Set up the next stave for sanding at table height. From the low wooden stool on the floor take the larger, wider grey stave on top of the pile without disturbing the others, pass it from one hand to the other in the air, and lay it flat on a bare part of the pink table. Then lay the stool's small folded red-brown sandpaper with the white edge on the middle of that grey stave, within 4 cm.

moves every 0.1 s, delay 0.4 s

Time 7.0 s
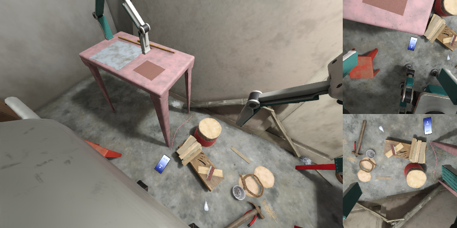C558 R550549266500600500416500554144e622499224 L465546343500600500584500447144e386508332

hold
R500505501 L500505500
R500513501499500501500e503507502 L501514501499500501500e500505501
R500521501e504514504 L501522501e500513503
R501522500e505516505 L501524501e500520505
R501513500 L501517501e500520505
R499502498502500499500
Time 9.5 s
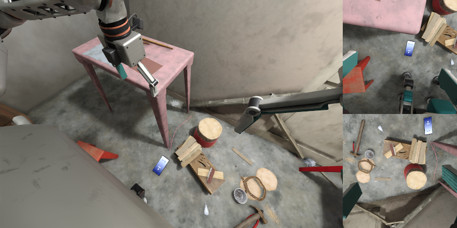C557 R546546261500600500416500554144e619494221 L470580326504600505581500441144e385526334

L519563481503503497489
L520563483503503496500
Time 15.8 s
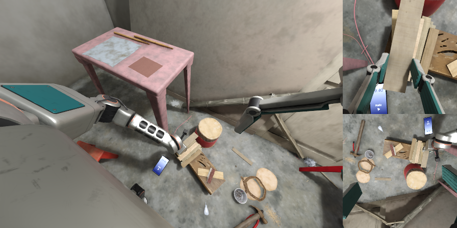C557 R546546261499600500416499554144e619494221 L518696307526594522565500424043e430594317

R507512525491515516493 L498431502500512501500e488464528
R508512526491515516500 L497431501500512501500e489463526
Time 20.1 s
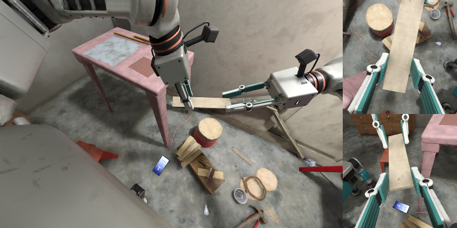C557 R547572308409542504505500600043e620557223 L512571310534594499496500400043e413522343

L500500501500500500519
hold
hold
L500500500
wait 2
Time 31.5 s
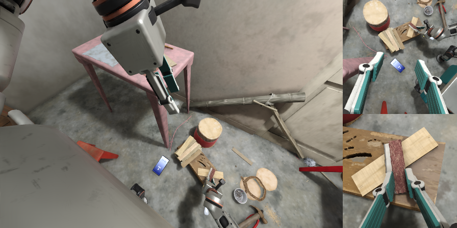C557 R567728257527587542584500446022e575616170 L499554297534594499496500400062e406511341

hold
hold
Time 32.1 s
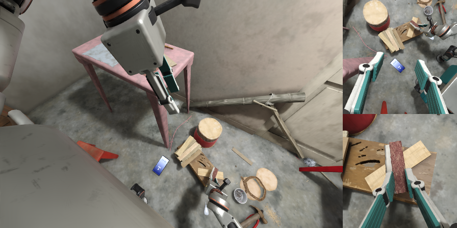C557 R567714257527587542584500446022e579614164 L499554297534594499496500400062e406511341

R491458521501487500500
R488448526501484500500
R486442529501482500500
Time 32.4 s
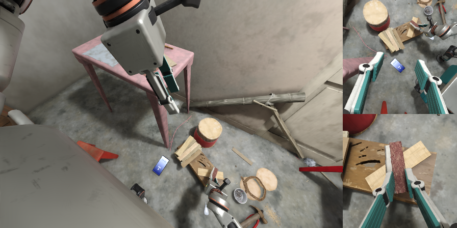C557 R567714257527587542584500446022e579614164 L499554297534594499496500400062e406511341

R485440530501481500500
R485439531501480501500e532485518
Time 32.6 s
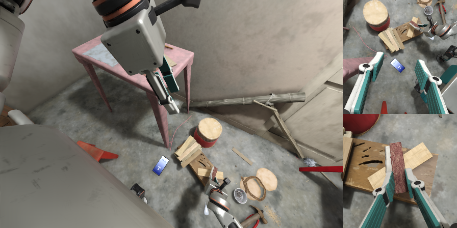C557 R566709260525586544587500450022e582612164 L499554297534594499496500400062e406511341

R485438531501480501500e531484522
R486438531502480501500e530483525
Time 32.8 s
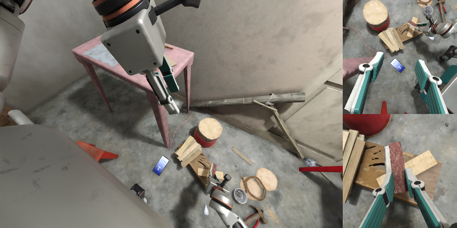C557 R564700264521586546591500459022e587611165 L499554297534594499496500400062e406511341

R484438530502480501500
R485438530501480500500
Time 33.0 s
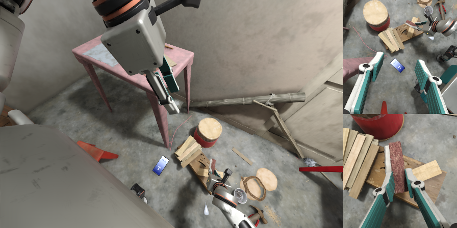C557 R561690269516586549595500469022e592609167 L499554297534594499496500400062e406511341

R485438530501480500500
R485438531501481501500
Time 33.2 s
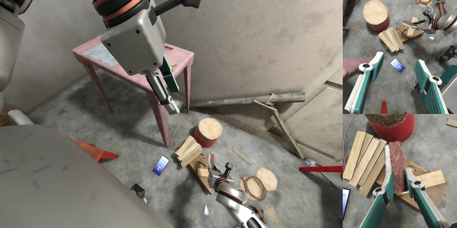C557 R559680274509586551598501480022e597606171 L499554297534594499496500400062e406511341

R485438530501481501500
R485438531501480501500
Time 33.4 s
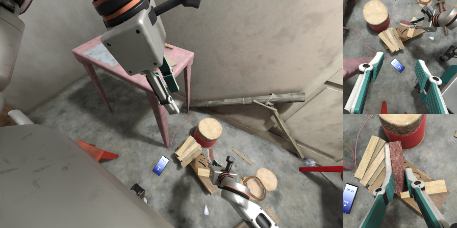C557 R556669279503585553600501492022e601603176 L499554297534594499496500400062e406511341

R485438530501480500500
R485438530502480501500
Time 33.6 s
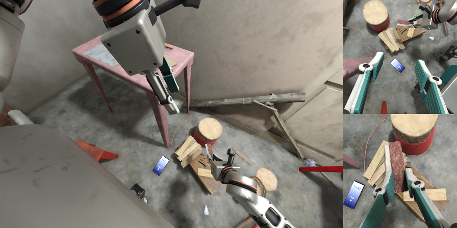C557 R554659284497585553600501503022e605600182 L499554297534594499496500400062e406511341

R485438530502480501500
R485438530502480501500
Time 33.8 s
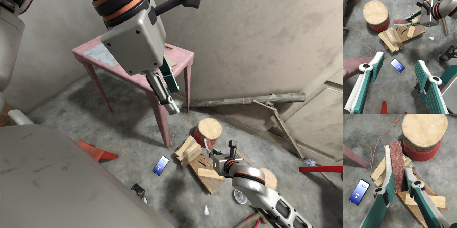C557 R552649289491584553599502514022e608596189 L499554297534594499496500400062e406511341

R485438530501480501500e507468545 L501500502500501500497
R485438530501481501500 L505501512500505499500
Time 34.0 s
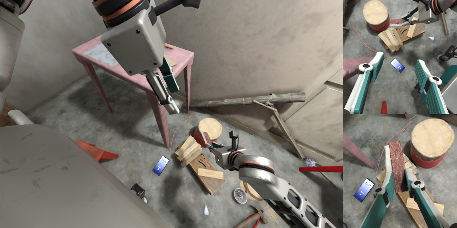C557 R549638294485584552597501526022e611592196 L499554297534594499496500400062e406511341

R485438530501481501500 L511503526500510498494
R485438530501481500500 L517506543499516498500
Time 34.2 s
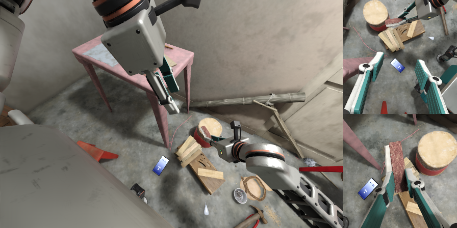C557 R547628299479583551593501537022e613586203 L499554297534594499496500400062e406511341

R486438530501480500500 L521508554499520497496
R486437529502480501500 L524508561499522496500
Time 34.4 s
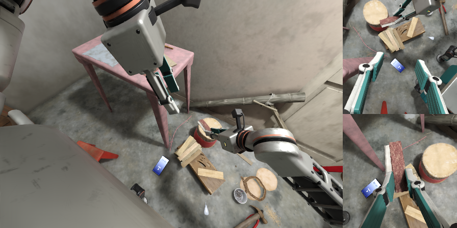C557 R544617305473583549588501547022e614581211 L499554298534594499496500400059e406511341

R486438529502480501500 L525509563499523496497
R486442527502482501500 L524508561500522496500
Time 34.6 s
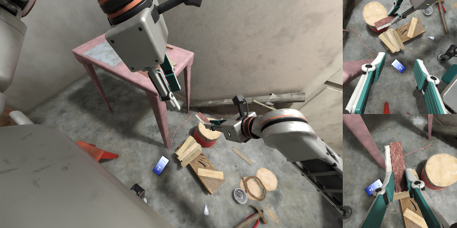C557 R542607310467582546583501556022e614575218 L501555302535594496490500401055e405516341

R487447525501483501500 L523508556500521496500
R489457520501487501500 L518506545500517497500
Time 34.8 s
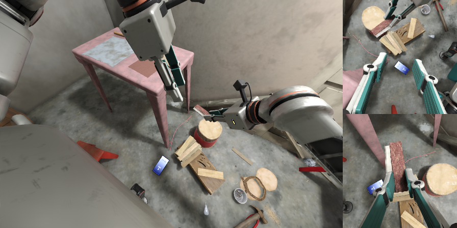C557 R539597315462582542575501566022e614568226 L505556311536593491478499403051e405522342

R492467515501490500500 L514505534500513497500
R495480509501494500500 L509502520
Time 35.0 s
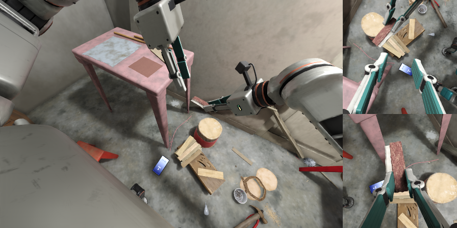C557 R537587319457582539567500574022e612561232 L509557322536592485465499406048e408526343

L505501510501503499497
hold
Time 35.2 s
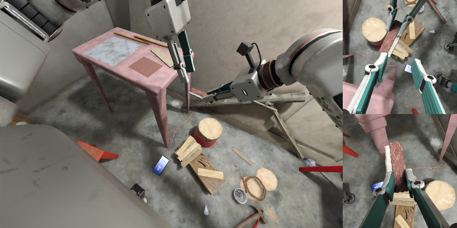C557 R535578324453581535560500580022e609556238 L513559331536591480454499411048e412529343

hold
hold
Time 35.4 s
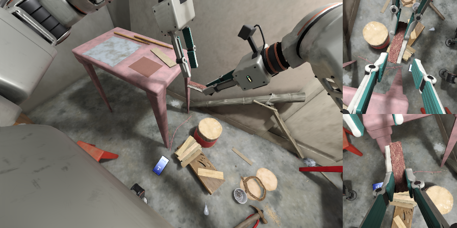C557 R534572326451581532555500583022e608552240 L515560337535591477447499415048e414531344

hold
hold
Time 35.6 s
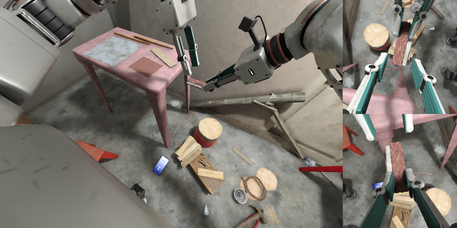C557 R533571327451581532554500584022e607552241 L516560338535591477446500416045e415531344

hold
hold
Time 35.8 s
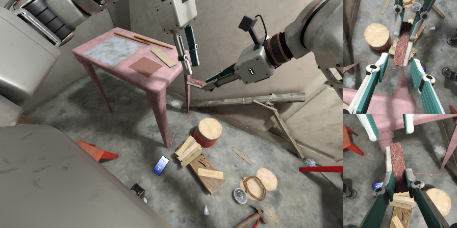C557 R533571327451581532554500584022e607552241 L516560338535591477446500416045e415531344

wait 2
L502508498499501498500
L505517496498502495497
L508527495496502493500
L510530494496502493500
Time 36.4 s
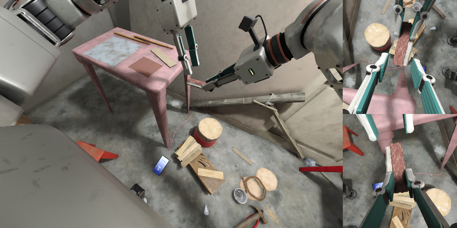C557 R533571327451581532554500584022e607552241 L516560338536591477446500416045e415531344

L510527494497501495500
L508521495498501497500
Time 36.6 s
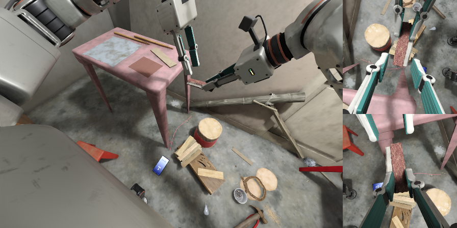C557 R533571327451581532554500584022e607552241 L517562338537590476445501416042e414533344

L505513496
hold
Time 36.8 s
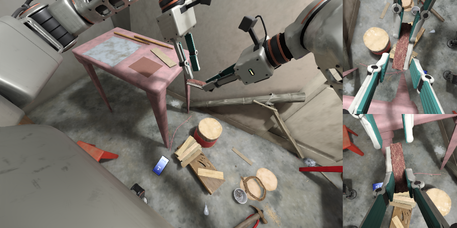C557 R533571327451581532554500584022e607552241 L518567337540588474444501417042e413538343

L501502499
hold
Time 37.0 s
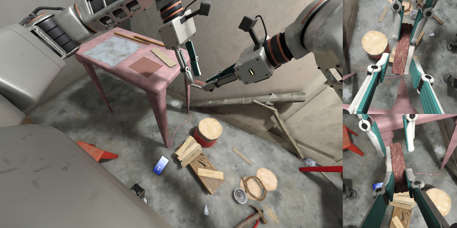C557 R533571327451581532554500584022e607552241 L520571336542586472444501417042e413541343

L500500500500500500479
hold
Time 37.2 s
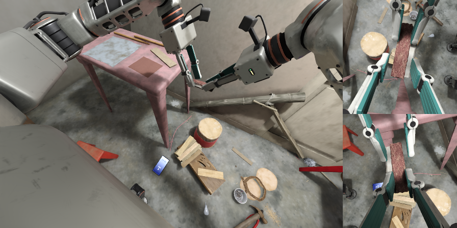C557 R533571327451581532554500584022e607552241 L520572335542586472443501418042e413542343

L500500500
hold
hold
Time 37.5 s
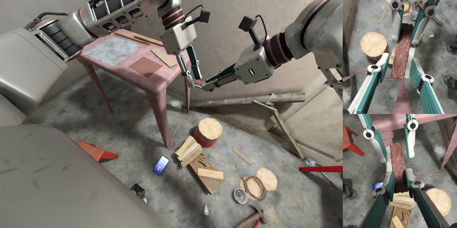C557 R533571327451581532554500584022e607552241 L520572335542586472444501417042e413542343

hold
R500500500500500500520 L500500500500500500497
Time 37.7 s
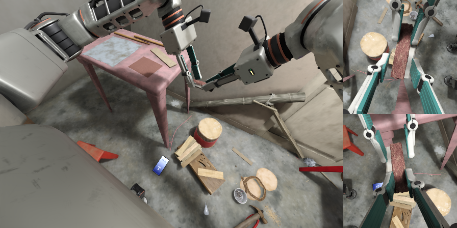C557 R533571327451581532554500584022e607552241 L520572335542586472443501418026e413542343

hold
hold
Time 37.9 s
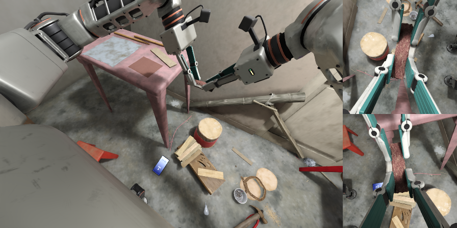C557 R533571327451581532554500584022e607552241 L520572335542586472443501417023e413542343

hold
hold
hold
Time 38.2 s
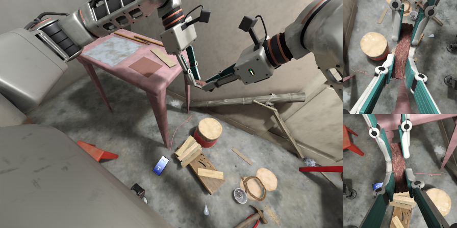C557 R533571327451581532554500584027e607552241 L520572335542586472443501418022e413542343

R502494499
R506485496
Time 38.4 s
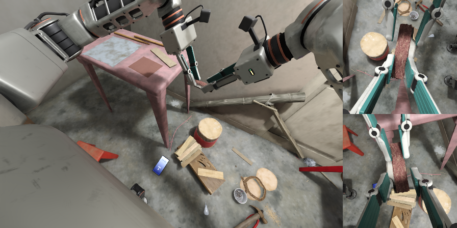C557 R533571327451581532554500584042e607552241 L520572335542586472443501418022e413542343

R512474493
R516466490
R517465489 L497500506501501501500
R515470490 L491499517503502502500
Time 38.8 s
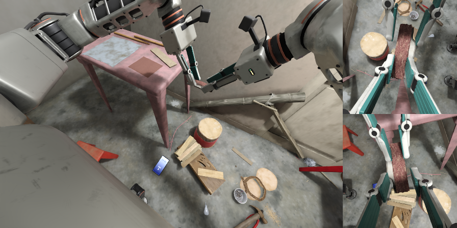C557 R534570327451581532554500584042e608551241 L520572335542586472443501418022e413542343

R511480493 L483498532505504505500
R506489496 L476497545507506507500
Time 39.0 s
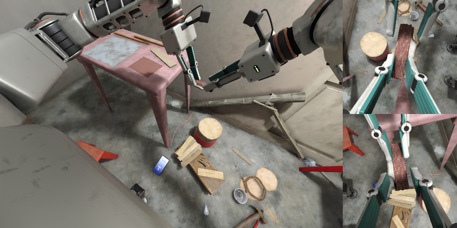C557 R536566325451581532554500584042e610548240 L520572335542586472443501418022e413542343

L471496553508508509500
L469495558509509509500
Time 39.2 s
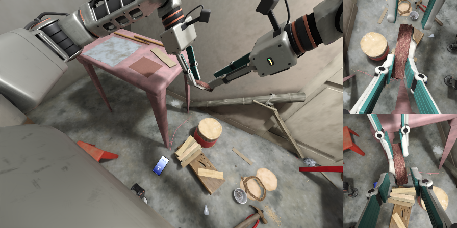C557 R539560323451581532554499584042e612544239 L520572336542586472443501418022e413542343

L468494560509509509500
L467495560509509510500
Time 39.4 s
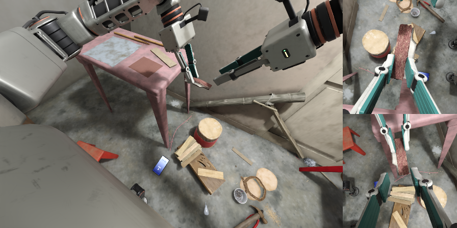C557 R540556322451581532554499584042e613543238 L517572342539588473441502419022e413540343

L467495560509509510500
L467495560510509510500
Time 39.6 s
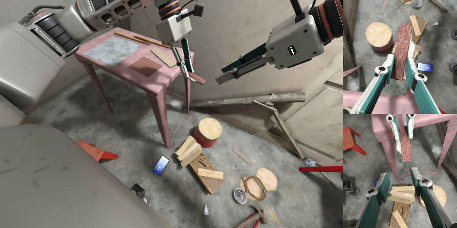C557 R541556322451581532554500584042e613543238 L512571351533591476437502422022e414537343

L468495560510509510500
L468495561510508510500
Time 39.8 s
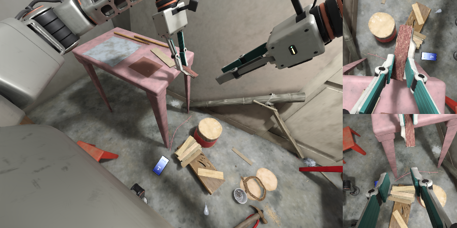C557 R541556322451581532554500584042e613542238 L507570361528594479433503426022e415534344

L469495558510508509500
L471496554509508509500
